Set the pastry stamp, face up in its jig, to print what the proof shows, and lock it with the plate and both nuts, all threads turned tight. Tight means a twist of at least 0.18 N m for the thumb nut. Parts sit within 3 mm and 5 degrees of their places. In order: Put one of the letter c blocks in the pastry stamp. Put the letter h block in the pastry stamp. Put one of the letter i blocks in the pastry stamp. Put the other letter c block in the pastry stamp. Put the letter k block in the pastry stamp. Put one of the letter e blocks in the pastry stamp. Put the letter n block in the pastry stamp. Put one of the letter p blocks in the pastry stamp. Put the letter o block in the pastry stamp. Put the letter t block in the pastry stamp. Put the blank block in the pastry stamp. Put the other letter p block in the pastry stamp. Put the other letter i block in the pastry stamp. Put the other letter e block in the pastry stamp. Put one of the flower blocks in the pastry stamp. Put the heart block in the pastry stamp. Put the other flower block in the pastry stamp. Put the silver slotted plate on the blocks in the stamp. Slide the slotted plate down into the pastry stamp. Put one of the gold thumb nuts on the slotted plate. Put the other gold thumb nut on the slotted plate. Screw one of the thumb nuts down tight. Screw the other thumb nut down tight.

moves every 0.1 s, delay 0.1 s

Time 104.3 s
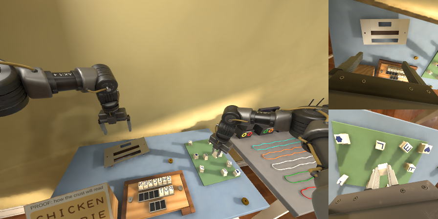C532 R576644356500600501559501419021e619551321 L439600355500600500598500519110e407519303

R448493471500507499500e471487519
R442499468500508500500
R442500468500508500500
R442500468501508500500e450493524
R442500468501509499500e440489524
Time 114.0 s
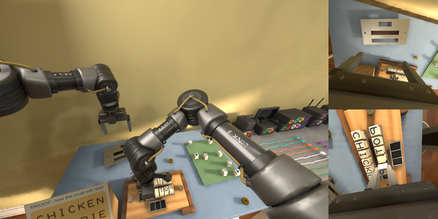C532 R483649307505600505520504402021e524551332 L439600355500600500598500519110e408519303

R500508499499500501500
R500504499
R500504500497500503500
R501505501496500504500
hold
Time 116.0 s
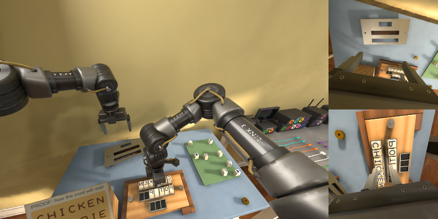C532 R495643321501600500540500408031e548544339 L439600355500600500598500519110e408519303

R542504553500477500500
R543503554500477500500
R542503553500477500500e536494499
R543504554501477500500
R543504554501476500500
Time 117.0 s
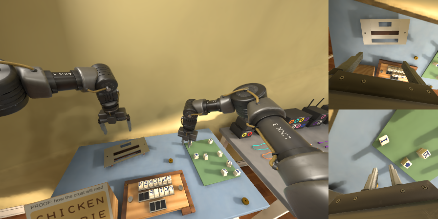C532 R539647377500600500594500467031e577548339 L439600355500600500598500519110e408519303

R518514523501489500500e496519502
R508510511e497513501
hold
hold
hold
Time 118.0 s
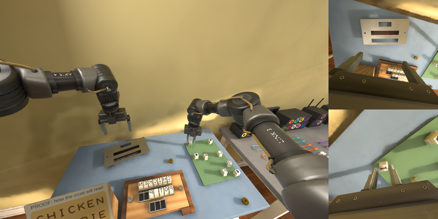C532 R546654386500600500598500480031e575555340 L439601355500600500598500519110e408519303

R501513499
R500509499
hold
R500500500
hold
R501499500500500500469
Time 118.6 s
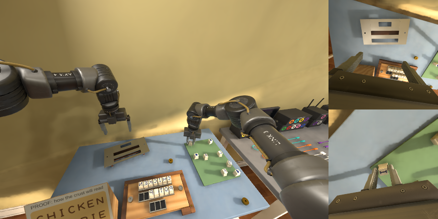C532 R546658386500600500598500480031e575558340 L439601355500600500598500519110e408519303

hold
hold
hold
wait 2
R499498500
R500486500
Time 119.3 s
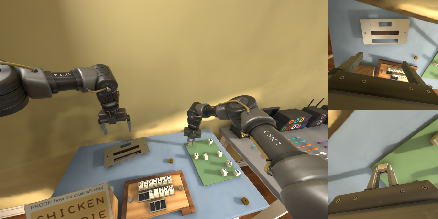C532 R546658386500600500598500480021e575558339 L439601355500600500598500519110e408519303

R499472499500499500500
R496462495500497500500
R490463488500492499500
R477475473500481499500
R464489458500471499500
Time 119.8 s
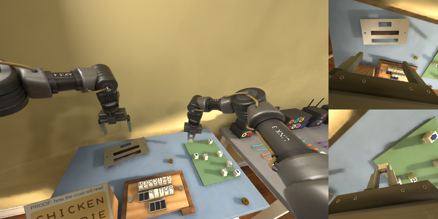C532 R543643383500600501599500488021e578546338 L439601355500600500598500519110e407519303

R457498449500465499500e489486500
R455499448500464499500e481487501
R456500448500464499500e475489501
R455500447500463499500
R456500448499464499500
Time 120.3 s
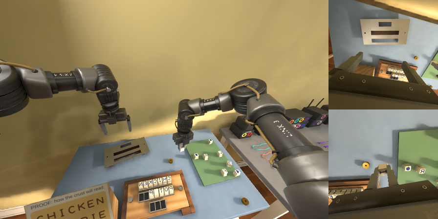C532 R522641357502600503587497549021e568540339 L439601355500600500598500519110e408519303

R456500448499464499500
R456500449500464498500
R456500449500464498500
R456500448499464498500e443495490
R456500448499464498500
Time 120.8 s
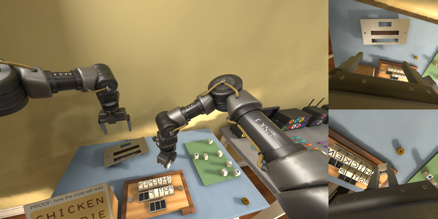C532 R499642330503600504539495592021e543537336 L439600355500600500598500519110e408519303

R456499449499465498500
R459500452499467498500
R469506462499474499500
R480510475499483499500
R491508489500492500500
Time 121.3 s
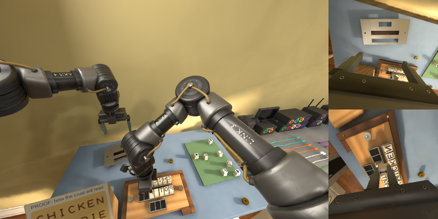C532 R480643307505600505485496599021e519538328 L439601355500600500598500519110e408519303

hold
R501501500
hold
R500501500
R500509500
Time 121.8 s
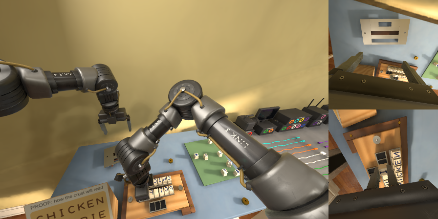C532 R478645305504600505480496598021e517539327 L439601355500600500598500519110e408519303

R500518500
R500519500e503523506
R500513501e505521506
R500507499499500501500e503512503
R500504498499500502500e503505502
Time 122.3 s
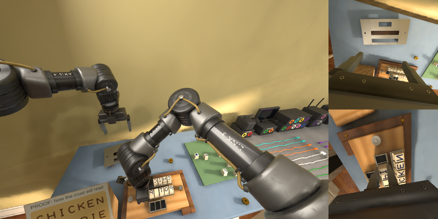C532 R478652305504600505480496598021e518548329 L439600355500600500598500519110e408519303

R500504499497500503500
R501505501496500504500
R501503501
R501501501499500501500
hold
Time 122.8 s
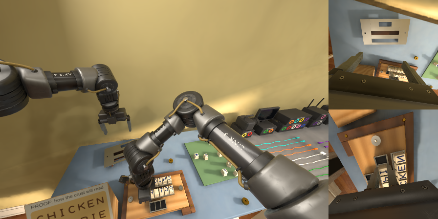C532 R478654305499600500480500598021e522550331 L439601355500600500598500519110e407519303

hold
R500500500500500500510
hold
hold
hold
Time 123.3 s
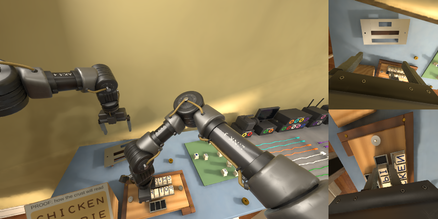C532 R478654305499600500480500598031e522550331 L439601355500600500598500519110e408519303

R500498499
R500486499
R504474501
R520472507500502500500
R539480513500504500500
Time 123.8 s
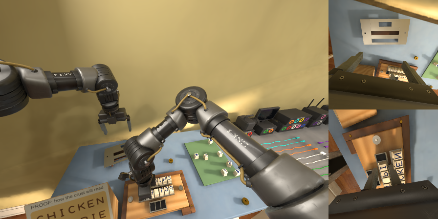C532 R481646306499600500481500598031e527544332 L439601355500600500598500519110e408519303

R554491519500506500500
R562499522499507499500
R565503522499507499500
R564503521500507500500e566498506
R564503521500507500500e569497501
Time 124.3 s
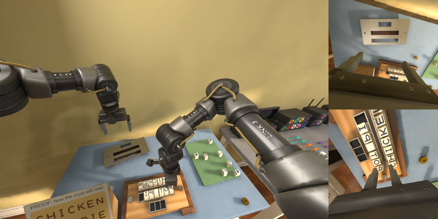C532 R512644317499600500493500600031e558541339 L439601355500600500598500519110e408519303

R562502521500507500500
R564503522500507499500
R565503522500507499500e574509485
R564503522500507500500e573511479
R564503521500507500500e570509473
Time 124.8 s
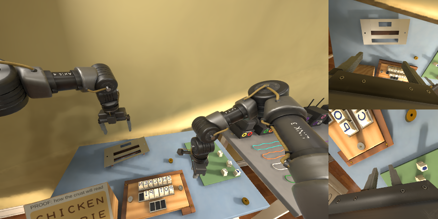C532 R544645328499600500505501600031e596543333 L439600355500600500598500519110e408519303

R564503522500507499500e566514469
R564503521500507499500
R564502522501507499500
R563503522501507499500
R563503522500507500500
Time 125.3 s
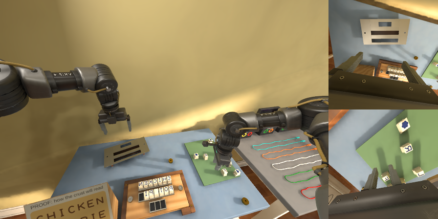C532 R577647340500600500518500598031e625549316 L439600355500600500598500519110e407519303

R558504520500506500500
R545508515501505499500e519510481
R527513509501503499500e509512491
R512510505
hold
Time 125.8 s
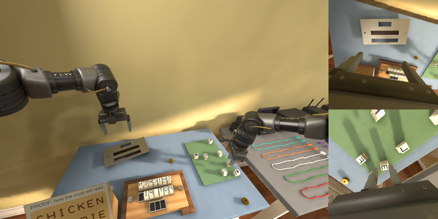C532 R597651347500600500525500597031e634553307 L439600355500600500598500519110e407519303

hold
hold
hold
hold
R499507500
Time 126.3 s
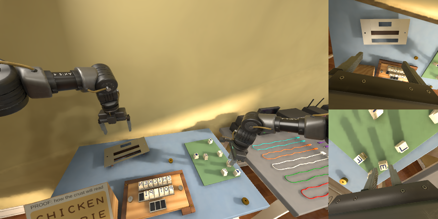C532 R597651347500600500525500597031e634553308 L439600355500600500598500519110e408519303

R499513500
R500515500
R500513500500501500500
R500508500
hold
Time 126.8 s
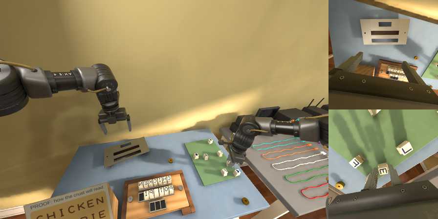C532 R597657347500600500526500597031e632556309 L439600355500600500598500519110e408519303

hold
hold
hold
R500500500500500500469
hold
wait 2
